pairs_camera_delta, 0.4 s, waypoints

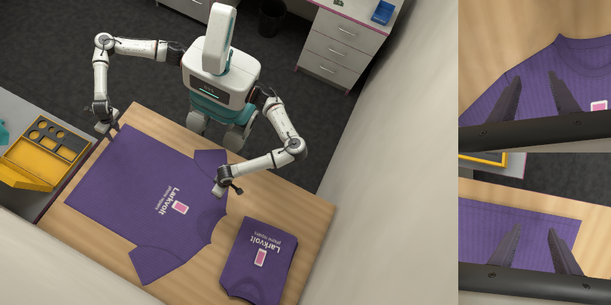R -570 -88 1733, -8 41 91, 43 -81 40, 50. L -35 193 1658, -8 41 91, -51 77 -39, 50. Base. Camera 2456, 8 -41 -91

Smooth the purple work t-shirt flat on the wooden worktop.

R: position x=-5 y=+3 z=+11 rotation rx=-0.2 ry=+0.8 rz=+1.9 | L: position x=+0 y=+3 z=+6 rotation rx=+0.2 ry=-1.0 rz=-2.2 | base forward=+0 left=+0 turn_left=+0.0
